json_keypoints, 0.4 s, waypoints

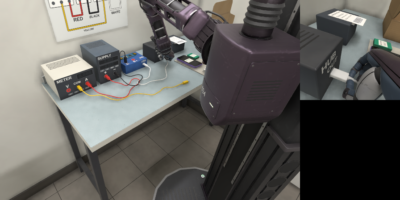R 129 -625 807, 28 -39 -88, -83 -55 -2, 0, tips 13 33 89, 15 48 91, 6 37 58, -8 34 52, -18 34 46. Base. Camera 329 397 1322, -10 -78 -62, -99 11 2
{"arm": {"points": [96.2, -578.9, 912.3, 137.6, -619.8, 806.9, 120.9, -630.8, 806.6], "thumb": [13.0, 32.5, 88.6], "index": [15.4, 47.7, 91.4], "middle": [5.6, 37.0, 57.6], "ring": [-8.0, 34.3, 51.7], "little": [-18.2, 33.8, 46.3]}, "base": [0.0, 0.0, 0.000]}

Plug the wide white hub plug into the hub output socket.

{"arm": {"points": [101.1, -584.6, 912.4, 143.2, -625.8, 807.4, 126.7, -637.1, 807.1], "thumb": [14.9, 35.1, 87.9], "index": [16.4, 41.3, 88.8], "middle": [5.6, 38.0, 53.1], "ring": [-8.0, 34.5, 48.4], "little": [-18.3, 35.1, 43.0]}, "base": [0.2, -0.1, 0.001]}
